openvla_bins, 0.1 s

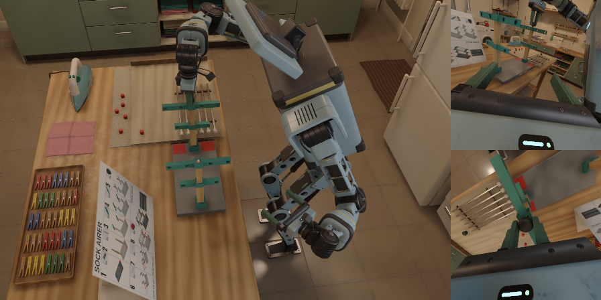R -133 -193 1594, -2 65 76, -7 75 -65, 29. L 178 180 1433, -67 -57 48, 75 -49 45, 110. Base. Camera 1384, 2 -65 -76

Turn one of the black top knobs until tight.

128 128 128 127 156 161 0 128 128 128 128 128 128 255 128 128 128
